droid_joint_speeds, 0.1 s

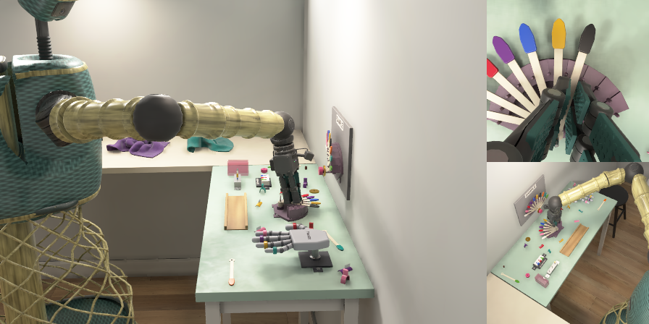R joints 122 70 48 106 -93 -74 78, 704 -515 52, 12 -12 -98, -69 -72 0, 8. Torso joints 555. Camera -6 -1924 677, 35 89 -31, 93 -37 -2

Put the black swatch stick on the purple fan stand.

[0.00, 0.00, 0.00, 0.00, 0.00, 0.00, 0.00, 0.95, 0.000]
